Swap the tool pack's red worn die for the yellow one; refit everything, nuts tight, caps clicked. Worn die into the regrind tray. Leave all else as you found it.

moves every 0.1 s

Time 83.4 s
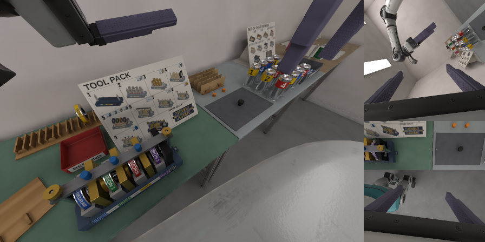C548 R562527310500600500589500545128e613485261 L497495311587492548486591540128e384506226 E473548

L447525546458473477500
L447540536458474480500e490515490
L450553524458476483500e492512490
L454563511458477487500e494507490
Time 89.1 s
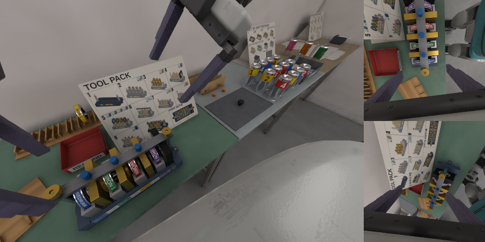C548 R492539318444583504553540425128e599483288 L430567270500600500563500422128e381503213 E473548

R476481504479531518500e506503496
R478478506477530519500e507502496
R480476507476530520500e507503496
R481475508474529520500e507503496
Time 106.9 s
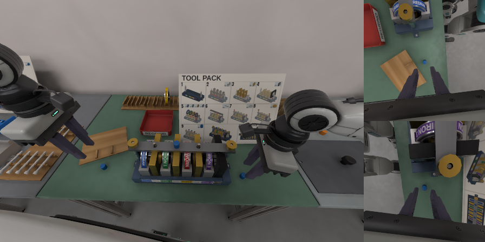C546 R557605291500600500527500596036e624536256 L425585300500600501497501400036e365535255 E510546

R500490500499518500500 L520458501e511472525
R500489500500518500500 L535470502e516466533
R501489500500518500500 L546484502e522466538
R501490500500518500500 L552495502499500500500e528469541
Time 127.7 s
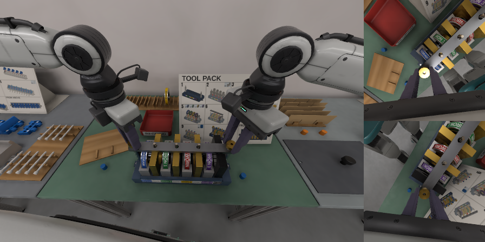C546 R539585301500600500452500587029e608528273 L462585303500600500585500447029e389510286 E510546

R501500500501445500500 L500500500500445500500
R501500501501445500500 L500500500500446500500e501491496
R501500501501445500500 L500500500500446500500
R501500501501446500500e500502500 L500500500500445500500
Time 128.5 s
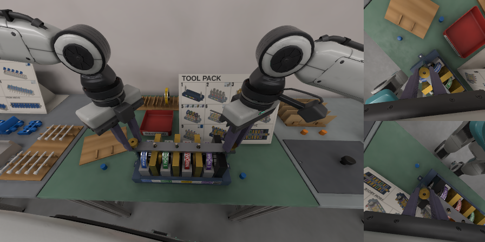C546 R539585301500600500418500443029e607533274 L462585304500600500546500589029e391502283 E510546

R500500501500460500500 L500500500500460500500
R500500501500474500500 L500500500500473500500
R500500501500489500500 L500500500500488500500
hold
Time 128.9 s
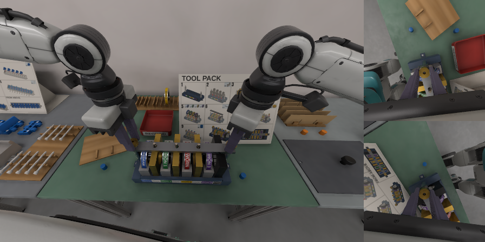C546 R539585301500600500440500420029e607534275 L462585304500600500515500599029e392501282 E510546

hold
R500500500500500500511 L500500500500500500511
hold
hold
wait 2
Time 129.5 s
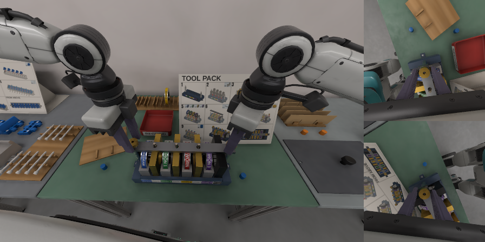C546 R539585301500600500440500420040e607534275 L462585303500600500514500599040e392501282 E510546

hold
R500500500500503500500 L500500501500503500500
R500500500500514500500 L500500500500514500500e500500500
R500500500500527500500 L500500500500527500500
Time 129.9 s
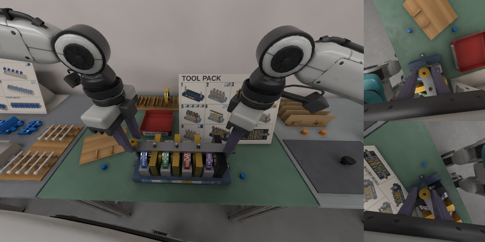C546 R539585301500600500433500426040e607534275 L462585304500600500524500597040e392501282 E510546

R500500500500540500500 L500500500500540500500
R500500500500549500500e502493498 L500500500500550500500e497509504
R500500500500553500500 L500500500500554500500
R500500500500555500500 L500500500500554500500e497508503
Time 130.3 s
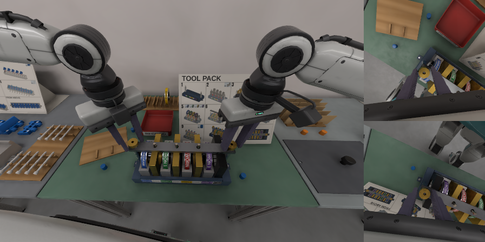C546 R539585301500600500401500487040e608532274 L462585304500600500581500558040e391505284 E510546

R500500500500555500500 L500501500500554500500
R500500500500554500500 L500500500500554500500
R500500500500554500500e501493498 L499500500500554500500e498507502
R500500500500555500500 L500500500500555500500
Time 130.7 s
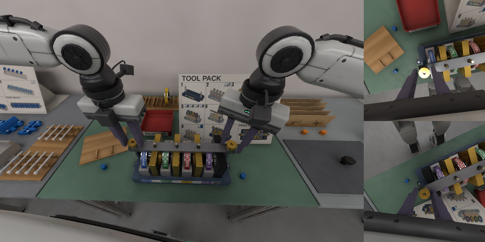C546 R539585301500600500424500565040e608530274 L462585304500600500598500479040e389508285 E510546

R500500500500555500500 L500500500500555500500
R500500500500554500500 L500500500500554500500e499507503
R500500500500554500500 L500500500500554500500
R500500500500555501500e501492498 L500500500500555500500e500505502
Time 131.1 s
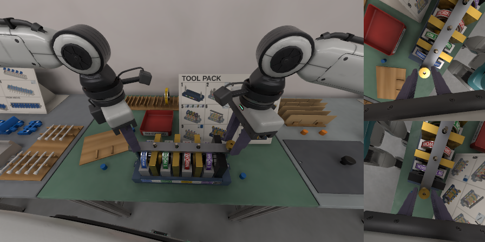C546 R539585301500600500497500600040e608528273 L462585303500600500550500413040e389512286 E510546

R500500500500555501500 L500501500500555500500
R500500500500554500500 L500500500501554500500
R500500500499554500500 L500500500501554500500e499505502
R500500500499554500500 L500500500500554500500
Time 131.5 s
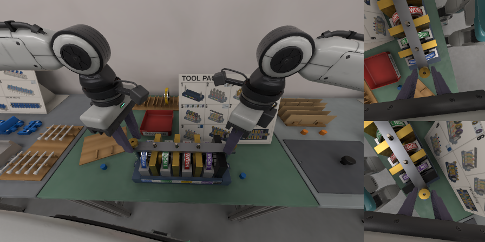C546 R539585301500600500572500569040e608525272 L462585303500600500469500405040e389515287 E510546

R500500500500555500500e500491498 L500500500500555500500
R500500500500555500500 L500500500500555500500
R500499500500554500500 L500500500500554500500e499504501
R500500500500554501500 L500500500500554500500
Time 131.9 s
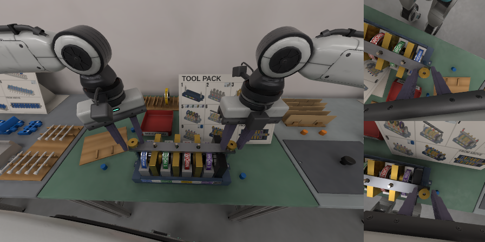C546 R539585302500600500600500492040e608521272 L462585303500600500409500459040e388517288 E510546

R500500500500555501500e500491497 L500500500500555500500
R500500500500555500500 L500500500500554500500
R500500500500554500500 L500500500500554499500e499504500
R500500500500552501500 L500500500500553500500
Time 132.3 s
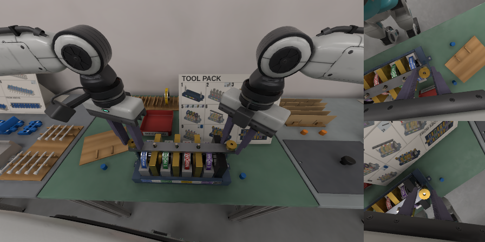C546 R539585302500600500561500421040e608518271 L462585303500600500408500540040e388519289 E510546

R500500500500545500500 L500500500500545500500
R500500500500534500500e499493498 L500500500500534500500
R500500500500518500500 L500500501500518500500
R500499499500506500500 L500500500500506500500
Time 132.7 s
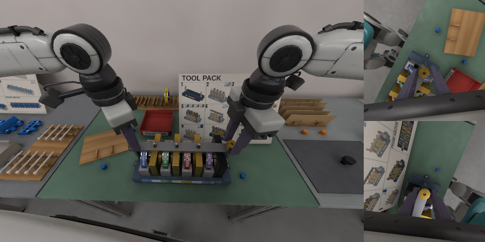C546 R539584301500600500514500401040e607515270 L462584304500600500440500580040e388521290 E510546

hold
R500500500500499500460 L500500500500499500460
hold
L500500500500500500500
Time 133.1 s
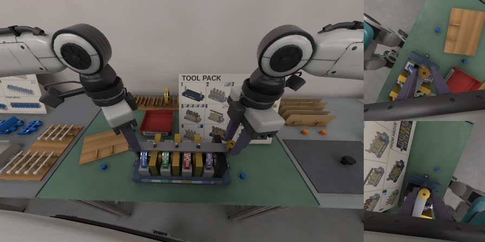C546 R539584301500600500514500401040e607515270 L462584304500600500440500580040e388521290 E510546

hold
hold
hold
R500500500500498500500 L500500500500498500500
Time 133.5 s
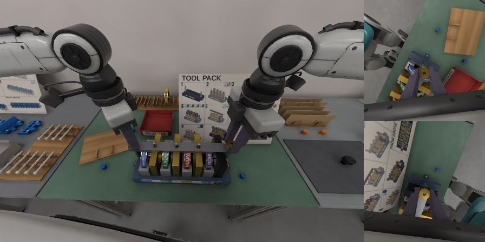C546 R539584301500600500514500401029e607515270 L462584303500600500441500581029e388521290 E510546

R500500500500487500500 L500500500500487500500e500496499
R500500500500473500500 L500500500500473500500
R500500500500460500500 L500500500500459500500
R500500500500450500500 L500500500500450500500e500494498
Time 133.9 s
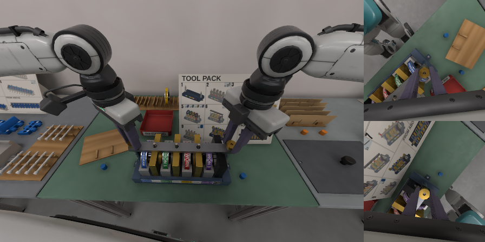C546 R539585301500600500542500409029e608517271 L462585304500600500420500560029e388520289 E510546

R500500500500446500500 L500500500500447500500
R500500500500446500500 L500500500500446500500
R500500500500446500500e500505501 L500500500500445500500e500494498
R500500500500445500500 L500500500500445500500
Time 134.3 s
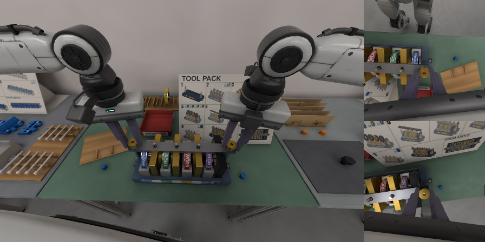C546 R539585301500600500598500478029e608521271 L462585304500600500404500472029e388518288 E510546

R500500500500445500500 L500500500500445500500e502493498
R500500500500446500500 L500500500500446500500
R500500500500446500500 L500500500500446500500
R500500500500445500500e500505501 L500500500500445500500e501493498
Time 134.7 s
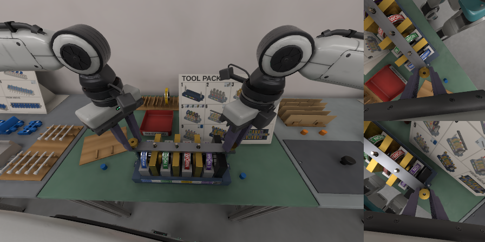C546 R539585301500600500582501558029e608525272 L462585304500600500456500410029e388515287 E510546

R501500500501445500500 L500500500500445500500
R501500500501446500500 L500500500500446500500e501492497
R501500500500446500500 L500500500500446500500
R501500500501445500500 L500500500500445500500
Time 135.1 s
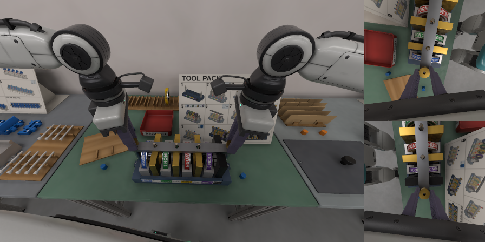C546 R539584301499600500512500599029e608527273 L462584304500600500537500407029e389512286 E510546

R501500500501445500500e500504500 L500500500499445500500e502492498
R501500500501446500500 L500500500499446500500
R501500500501446500500 L500500500500446500500
R501500500501445500500 L500500500500445500500e502492497
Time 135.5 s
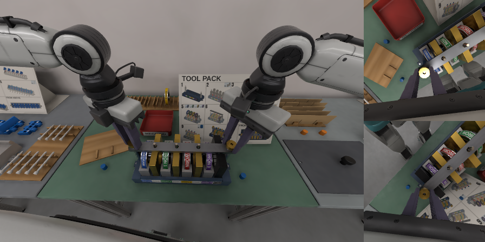C546 R539585301500600500434500575029e608530274 L462585303500600500594500465029e389509285 E510546

R501500501501445500500 L500500500499445500500
R501500501501446500500e500503500 L500500500500445500500e502491496
R500500501501446500500 L500500500500446500500
R500500501501445500500 L500500500500446500500e502491496
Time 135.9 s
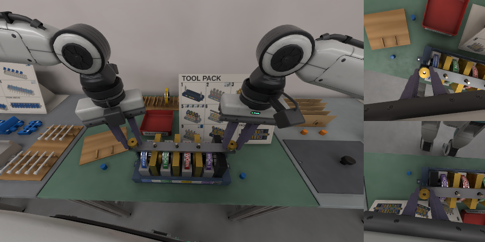C546 R539584301500600500400500502029e607532274 L462584304500600500589500546029e390505284 E510546

R500500501501445500500 L500500500500445500500
R500500501501447500500 L500500500500447500500e503490496
R500500501501455500500 L500500500500455500500
R500500501500466501500 L500500500500466500500
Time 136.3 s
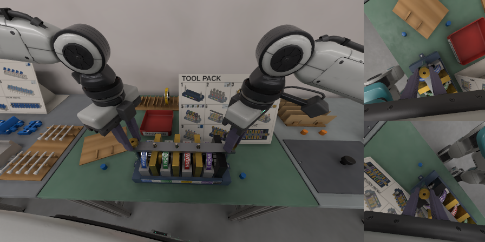C546 R539584301500600500427500431029e607534275 L462584304500600500531500595029e392501282 E510546

R500500501500482501500 L500500500500481500500
R500500501501494500500
hold
hold
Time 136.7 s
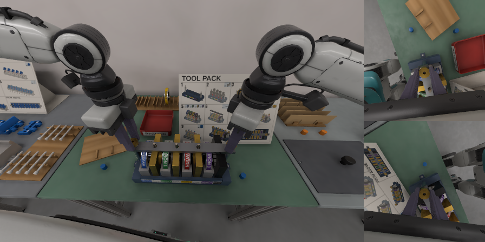C546 R539584301500600500440500420029e607535275 L462584304500600500515500599029e392500282 E510546

R500500501500501500511 L500500500500500500511
hold
hold
hold
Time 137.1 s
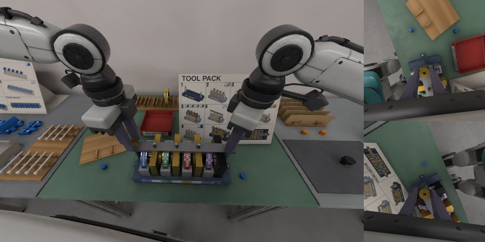C546 R539584302500600500440500420040e607535275 L462584303500600500515500599037e392500282 E510546

hold
R500500499
R500500499500507500500e503497498 L500500501500508500500
R500500500500520500500 L500500501500520500500
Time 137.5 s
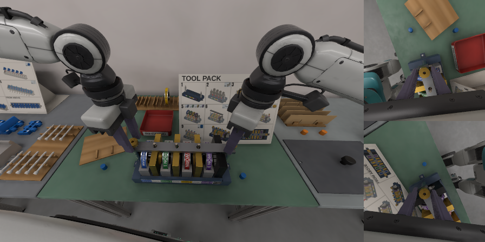C546 R539584301500600500436500423040e607534275 L462584304500600500519500598040e392501282 E510546

R500500500500534500500 L500500500500534500500e498505502
R500500500500546500500 L500500500500546500500
R500500500500552500500 L500500500500552500500e497508503
R500500500500554500500 L500501500500554500500
